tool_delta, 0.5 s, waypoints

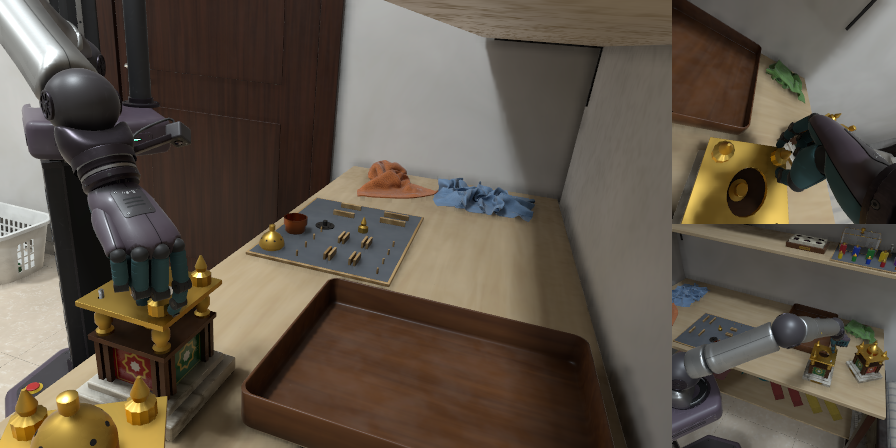R -181 300 481, 1 100 -1, 74 -1 -68, 15, tips 7 25 124, 23 66 125, 7 45 69, -10 42 62, -21 41 56. Camera 472, 3 37 93, 100 -8 0

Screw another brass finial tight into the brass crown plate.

R500500500500500500485t503520498i500480496m500500499r500500500l500500500
